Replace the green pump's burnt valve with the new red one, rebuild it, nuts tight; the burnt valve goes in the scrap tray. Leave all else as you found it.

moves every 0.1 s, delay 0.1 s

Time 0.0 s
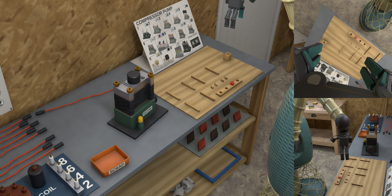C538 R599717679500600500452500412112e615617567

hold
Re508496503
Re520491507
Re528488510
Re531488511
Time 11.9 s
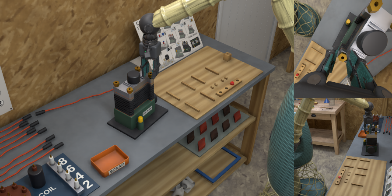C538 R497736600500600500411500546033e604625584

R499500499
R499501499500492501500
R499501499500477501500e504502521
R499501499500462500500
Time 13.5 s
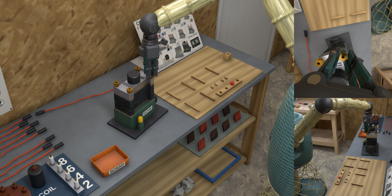C538 R497736600500600501540501409022e608645634

R499502500499444500500
R499502500499445500500e497525524
R500502500499445500500
R500502500499444500500e496525519
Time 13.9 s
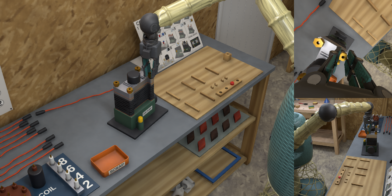C538 R497736600500600500595500470022e607655644

R500502500500444500500
R499502500500445500500e495524516
R499502500500445500500
R500502500499445499500e496522514
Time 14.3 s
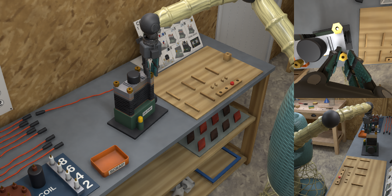C538 R497736600500600501587500550022e606665651

R500502500499449499500
R500502500500455500500e496518510
R500503500500465500500
R500502500499475500512
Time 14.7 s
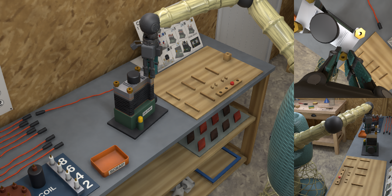C538 R497736600500600500529500596022e604672656

R500503500500486500500
R500502500500495500500
hold
hold
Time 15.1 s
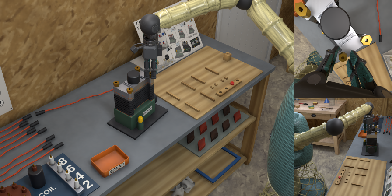C538 R497736600500600500506500600034e604675657

hold
R500500500500502500500
R500500499500515500500
R500500499500530500500e501492495
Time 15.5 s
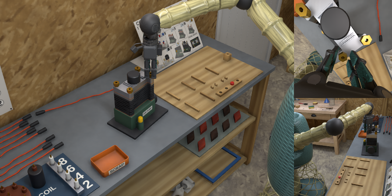C538 R497736600500600500507500600034e604675657

R500499499500541500500
R500499500500549500500e503484491
R500499500500553500500
R500499499500553500500e503481488
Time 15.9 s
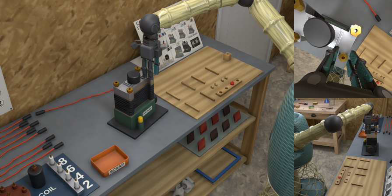C538 R497736600500600500562500579034e605669654

R500499499501553500500
R500500500501553501500e503481486
R500499500500554501500
R500499500500555500500e503479483
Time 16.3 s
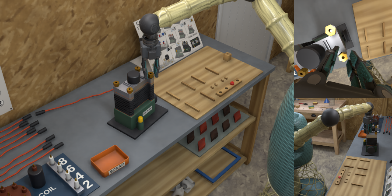C538 R497736600500600500600500509034e606660648

R500499500500556500500
R500500499500556500500e502478479
R500499499500555500500
R500499500501555500500e501478475
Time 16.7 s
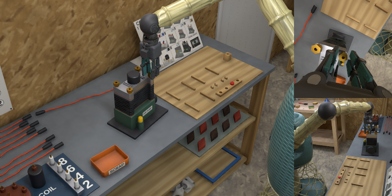C538 R497736600500600500573500431034e608651640

R500499500501556500500
R500500499500556500500
R500499499500556500500e500478469
R500499500500556500500
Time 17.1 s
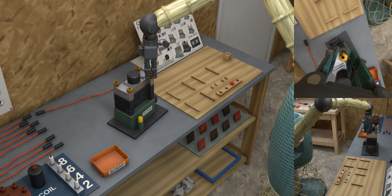C538 R497737600500600500496500400034e608641627

R500499500500555500500
R500499499501555500500e498482462
R500499499501556500500
R500500500500556500500
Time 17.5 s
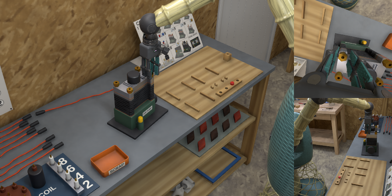C538 R497736600500600500422500437034e607632612

R500499500500555500500e495488458
R500499499501555500500
R500500500501552500500e494492458
R500499499500547500500
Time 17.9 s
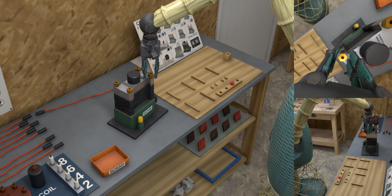C538 R497737600500600500402500518034e605626593

R500499500500537500500
R500500500501527500466
R500500500501516500500
R500500500500506500500
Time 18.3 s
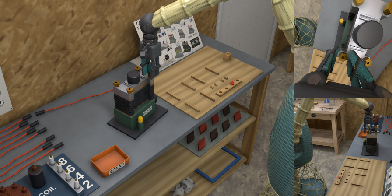C538 R497736600500600500428500569033e603625579

hold
hold
R499500499500489500500
R499500499500474500500e506501524
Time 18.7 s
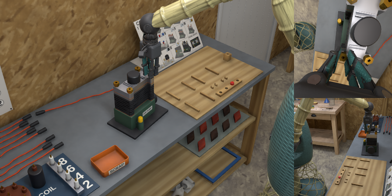C538 R497736600500600500432500573022e602625577

R499500499500460501500
R499500499499449500500
R499500499499444500500e508507549
R499501499499443500500
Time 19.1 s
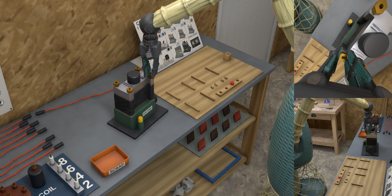C538 R497736600500600501403500526022e605626590

R499501500498443500500e506514550
R499501500498443500500
R499501500499443500500e504519546
R499501499499443500500
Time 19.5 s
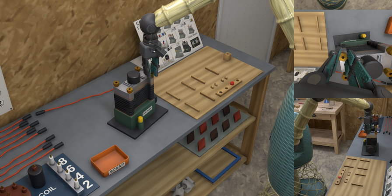C538 R497736600500600500417500444022e607631609

R499501499499443500500e501522541
R499501499499443500500
R499501500499443500500e500525537
R499501500499443500500
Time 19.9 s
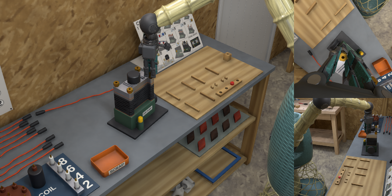C538 R497736600500600501487501401022e608639626

R499502500499443500500e498526531
R499502499499443500500
R499502500499443500500e497526527
R500502500499443500500
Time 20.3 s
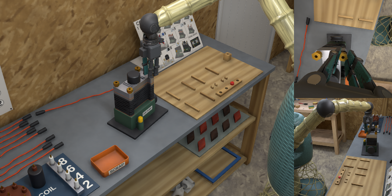C538 R497736600500600501567501425022e608649638

R500502500499444500500e497526522
R500502500500445499500
R499502500500445499500e495525518
R499502500499446499500
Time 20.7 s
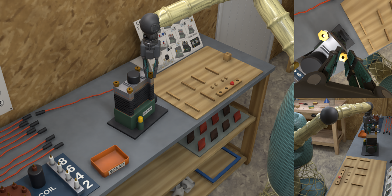C538 R497736600500600501600500500022e607659647

R500502500499446500500
R500502500499446500500e497522514
R500502500500447500500
R500502500499451500500e496520511
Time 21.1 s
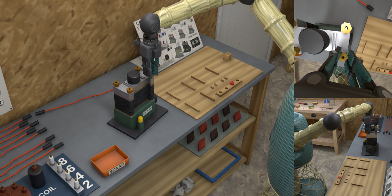C538 R497736600500600500569500572022e605668653

R500502500500458499500
R500502500500468500500
R500502500500479500512e498510505
hold
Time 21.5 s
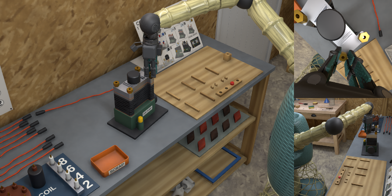C538 R497736600500600500514500599022e604674657

hold
hold
R500499499
hold
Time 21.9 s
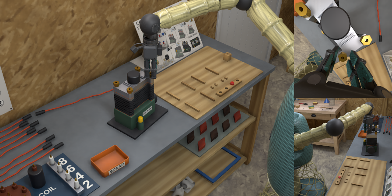C538 R497736600500600500506500600034e604676657

hold
hold
R500500499500514500500
R500500500500529500500
R500499500500540500500e503488494
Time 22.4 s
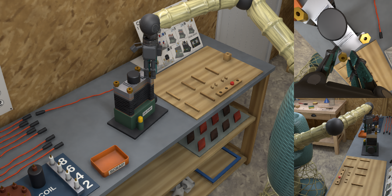C538 R497736600500600500521500598034e604675657

R500499500500548500500
R500500500500552500500e504483491
R500499499500554500500
R500500499500554501500e504480488
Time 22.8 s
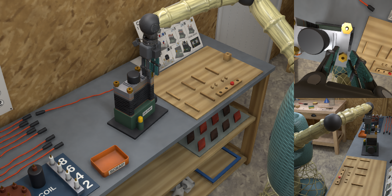C538 R497736600500600500581500559034e605668653

R500499500501554501500
R501499500500554500500e503480485
R500499499500554500500
R500500500500554500500e502480483
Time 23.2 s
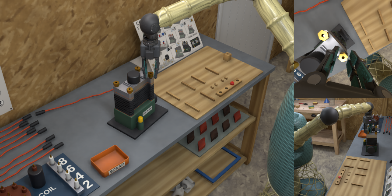C538 R497736600500600500598500480034e607659647

R500499500500554500500
R500499499500554500500e502479479
R500499499500554500500
R500500500501553500500e501478475
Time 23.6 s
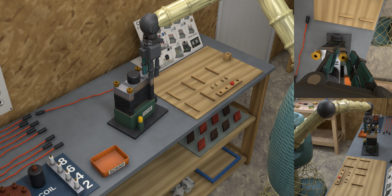C538 R497736600500600500552500414034e608650639

R500499500501553500500
R500499500500554500500
R500499499500554500500e500480469
R500499499500554500500
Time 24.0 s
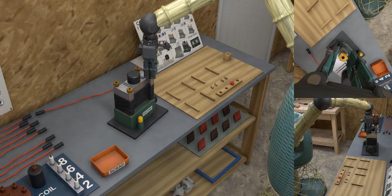C538 R497736600500600500472500404034e608640626

R500500500500554500500e499482465
R500499500501554500500
R500499499501554500500e497484461
R500499499500554500500
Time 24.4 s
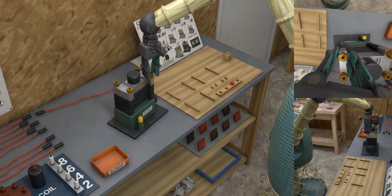C538 R497736600500600500410500456034e607632610

R500500500500553500500
R500500500501549500500e495491460
R500499499501543500500
R500499500500534500500
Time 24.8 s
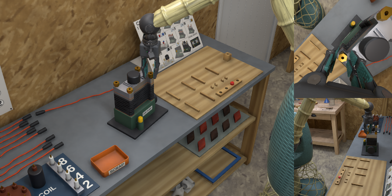C538 R497736600500600500405500531034e605627593

R500500500500525500466
R500500499500513500500
R500500500500504500500
hold
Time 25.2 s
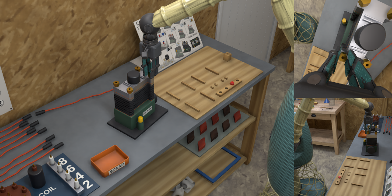C538 R497737600500600500419500559022e604625584

R499499499500498501500
R499500499500486501500
R499500499500472500500e504502525
R499500499500459500500
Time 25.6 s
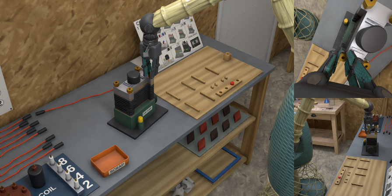C538 R497737600500600500412500548022e604626585

R499500499499450500500
R499500499499445500500e507512547
R499500499499444500500
R499500500499445500500e505516546
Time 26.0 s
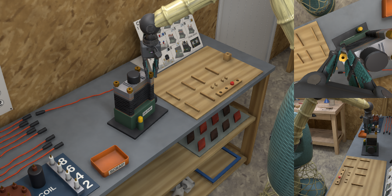C538 R497736600500600501403500475022e606628601

R499500499499445500500
R499500499499444500500e502520542
R499501499499444500500
R499501499499445500500e501523538
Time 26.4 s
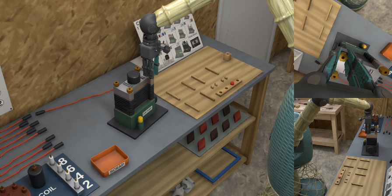C538 R497736600500600501453501412022e608635619

R499501500499445500500
R499501500499444500500e499525533
R499501500499444500500
R499501499499445500500e498525528
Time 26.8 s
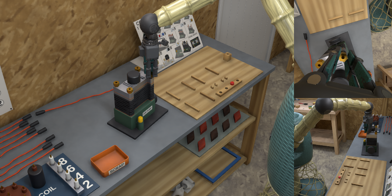C538 R497736600500600501533501406022e608644633

R500501499499445500500
R500501500499444500500e497526524
R500501500500444500500
R500501500499445499500e496525520
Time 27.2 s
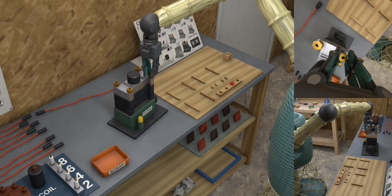C538 R497736600500600500592501461022e607654643

R499501499500445499500
R500501499500444500500e496524517
R500501499499444500500
R500501500499446499500e496522514
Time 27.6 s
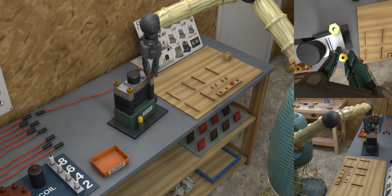C538 R497736600500600501591500542022e606664651

R500501500499447500500
R500502500499450500500e496519511
R500502500500455500500
R500502500500463500500e497514507
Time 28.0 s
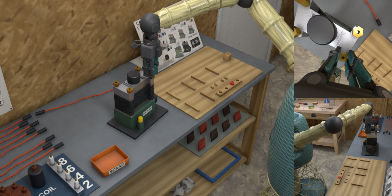C538 R497736600500600500537500593022e604672655

R500502500500473500512
R500502500500484500500
hold
hold
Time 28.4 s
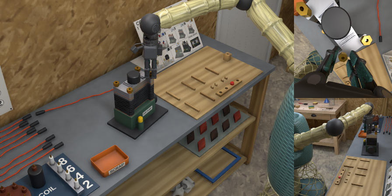C538 R497736600500600500504500600034e604676657

hold
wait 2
R500499499500514500500e500498499
R500499499500530500500
R500500499500542500500
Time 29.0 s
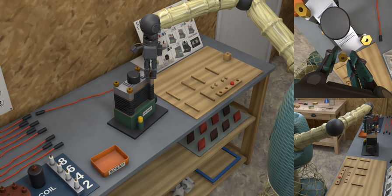C538 R497736600500600500512500599034e604676657

R500500500500550500500e503484492
R500499500500553500500
R500500500500553500500e504482489
R500499499500553500500
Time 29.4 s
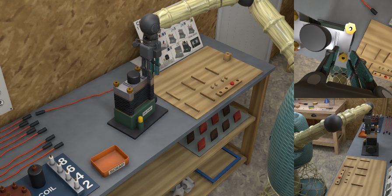C538 R497736600500600500575500567034e605668654

R500499500500553500500e504481487
R500499500501553501500
R500500500501553500500e503480485
R500499499500553500500
